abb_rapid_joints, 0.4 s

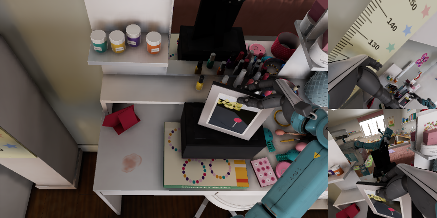R joints 36 69 38 59 -98 92 -159, 448 -656 352, 43 69 -58, 81 -58 -9, 6, tips 15 37 124, 21 57 125, 4 58 125. L joints 67 27 -12 105 91 -66 71, 521 86 510, -24 -97 -5, -97 24 -1, 96, tips 15 12 123, 21 -106 124, 4 -106 125. Torso joints 244. Camera 193 -359 874, 45 -17 -88, -26 -96 5
T_ROB_R: MoveAbsJ [36.3,69.3,37.9,58.7,-98.4,92.0,-158.9], vmax, fine, tool0;
T_ROB_R: g_MoveTo 6.0;
T_ROB_R: Set_thumb [14.7,36.6,124.3];
T_ROB_R: Set_index [20.7,57.1,125.3];
T_ROB_R: Set_middle [3.8,58.1,125.3];
T_ROB_L: MoveAbsJ [67.2,27.3,-12.4,104.6,90.9,-65.7,71.3], vmax, fine, tool0;
T_ROB_L: g_MoveTo 96.0;
T_ROB_L: Set_thumb [15.1,11.9,123.1];
T_ROB_L: Set_index [21.2,-105.6,124.3];
T_ROB_L: Set_middle [4.1,-106.1,125.3];
Set_torso [243.6];

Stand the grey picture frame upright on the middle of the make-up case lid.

T_ROB_R: MoveAbsJ [36.2,69.4,37.8,58.7,-98.4,92.1,-158.9], vmax, fine, tool0;
T_ROB_R: g_MoveTo 12.1;
T_ROB_R: Set_thumb [14.9,33.5,124.8];
T_ROB_R: Set_index [21.0,59.6,125.7];
T_ROB_R: Set_middle [3.6,61.6,125.6];
